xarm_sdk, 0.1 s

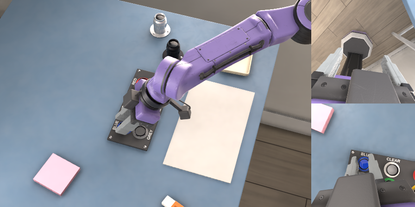R 723 -451 28, 52 -18 -83, -33 -95 0, 26. L 404 -41 172, 0 0 -100, 0 -100 0, 94. Camera 874 168 1077, -19 -51 -84, -93 37 -1
right.set_servo_cartesian([723.0, -451.5, 27.9, 179.8, -33.8, -18.9])
right.set_gripper_position(235)
left.set_servo_cartesian([403.6, -40.5, 171.8, 180.0, -0.1, -0.2])
left.set_gripper_position(850)

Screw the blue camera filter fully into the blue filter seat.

right.set_servo_cartesian([722.2, -453.0, 26.2, 179.7, -34.0, -48.3])
right.set_gripper_position(200)
left.set_servo_cartesian([404.2, -40.8, 171.5, 180.0, -0.1, -0.2])
